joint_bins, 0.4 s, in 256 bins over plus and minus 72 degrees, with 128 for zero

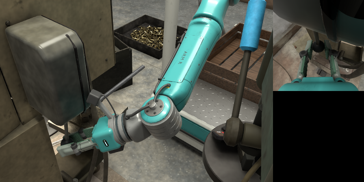R joints -11 28 42 -74 -58 111, 1020 -49 610, 57 -72 -41, -82 -55 -16, 29. Camera 1237 355 1116, -59 -51 -63, -65 76 -1

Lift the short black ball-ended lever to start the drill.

126 128 130 134 116 103 0
